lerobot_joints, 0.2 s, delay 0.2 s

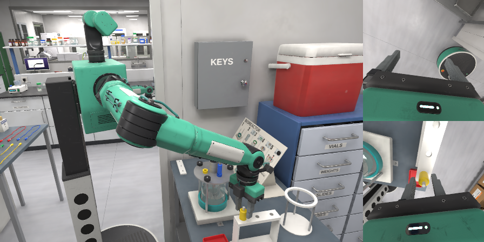R joints 51 95 -78 96 -90 63 -6, 390 -666 171, -1 -1 -100, 13 -99 1, 38. L joints 7 64 -8 86 64 -88 0, 482 626 131, 0 0 -100, 0 -100 0, 110. Torso joints 825. Base. Camera -71 -1137 736, 41 84 -35, 90 -44 -2
{"right_j1.pos": 50.7, "right_j2.pos": 95.2, "right_j3.pos": -77.9, "right_j4.pos": 96.2, "right_j5.pos": -90.1, "right_j6.pos": 63.1, "right_j7.pos": -5.8, "right_grip.pos": 34, "left_j1.pos": 6.7, "left_j2.pos": 63.8, "left_j3.pos": -7.5, "left_j4.pos": 86.2, "left_j5.pos": 64.1, "left_j6.pos": -88.2, "left_j7.pos": -0.2, "left_grip.pos": 100, "t1.pos": 825.3, "forward.pos": 0.0, "left.pos": 0.0, "turn_left.pos": 0.0}

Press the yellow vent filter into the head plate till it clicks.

{"right_j1.pos": 50.6, "right_j2.pos": 95.2, "right_j3.pos": -78.0, "right_j4.pos": 96.1, "right_j5.pos": -90.0, "right_j6.pos": 62.9, "right_j7.pos": -5.9, "right_grip.pos": 0, "left_j1.pos": 6.7, "left_j2.pos": 63.8, "left_j3.pos": -7.5, "left_j4.pos": 86.1, "left_j5.pos": 64.1, "left_j6.pos": -88.3, "left_j7.pos": -0.2, "left_grip.pos": 100, "t1.pos": 825.3, "forward.pos": 0.0, "left.pos": 0.0, "turn_left.pos": 0.0}
